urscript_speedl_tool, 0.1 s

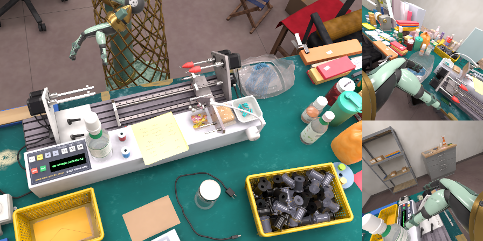R -192 820 595, -16 49 -86, -96 14 26, 81, tips 13 -10 103, 18 89 104, 3 90 105. L 247 890 998, -41 51 -75, -91 -26 32, 81, tips 13 10 103, 18 -89 104, 3 -89 105. Camera 1212, 7 89 45, 100 -8 0

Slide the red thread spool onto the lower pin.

speedl(in_tool([-0.066, 0.013, 0.041, 0.00, 0.00, 0.00]), a=5) # right
rq_move(0) # right
set_thumb([0.000, 0.000, 0.000]) # right
set_index([0.000, 0.000, 0.000]) # right
set_middle([0.000, 0.000, 0.000]) # right
speedl(in_tool([-0.063, -0.018, 0.042, 0.00, 0.00, 0.00]), a=5) # left
rq_move(0) # left
set_thumb([0.000, 0.000, 0.000]) # left
set_index([0.000, 0.000, 0.000]) # left
set_middle([0.000, 0.000, 0.000]) # left
